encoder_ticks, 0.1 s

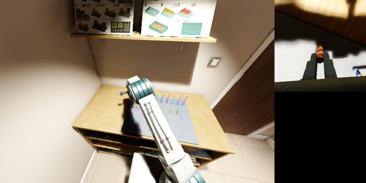R joints -42 53 -15 77 15 52 84, 578 336 873, 0 -1 -100, 87 48 0, 12. Torso joints 530. Base. Camera 6 167 1549, 73 15 -66, 20 -98 0
1568,2646,1873,2928,2220,2641,3008,12,530,0,0,2048

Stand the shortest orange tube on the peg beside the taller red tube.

1568,2607,1869,2967,2215,2642,2999,9,530,0,0,2048
